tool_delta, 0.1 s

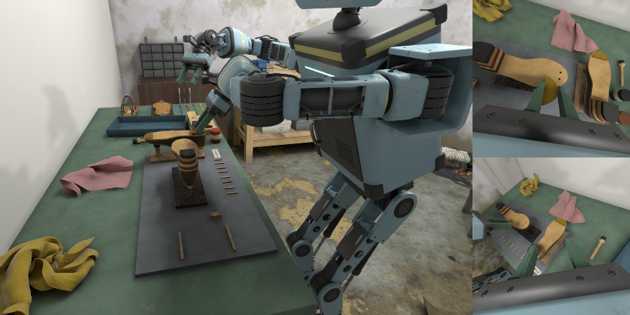R -189 220 1116, -36 66 -66, -88 1 48, 55. L -116 319 874, -60 79 -15, -25 -1 97, 27. Base. Camera 501, 1 44 90, 100 -1 0

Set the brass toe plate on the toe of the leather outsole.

R500500500500500500500 L506504507500500500492 B500500500
